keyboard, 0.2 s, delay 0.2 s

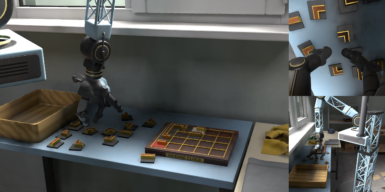R -216 550 1331, -14 99 10, 62 1 78, 21, tips 0 -24 176, 30 125 157, 0 21 178, -30 125 157. Camera 624, -1 33 94, 100 3 0

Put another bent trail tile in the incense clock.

> a29 f6 q2
